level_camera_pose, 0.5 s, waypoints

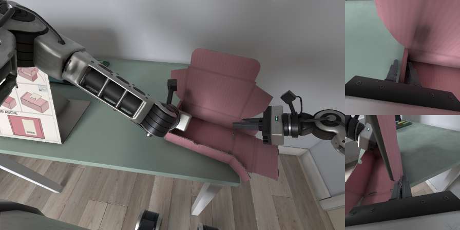R 209 398 298, -81 46 36, 40 0 92, 2. L 17 406 349, 22 70 68, 91 11 -40, 23. Base. Head 12 50. Camera 433, 0 76 64, 100 0 0
R552600324419546536540500592002 L504601337522570568591511460023 B500500500 E500500

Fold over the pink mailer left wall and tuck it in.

R553600324419547536540500592000 L504605338521569570591513461022
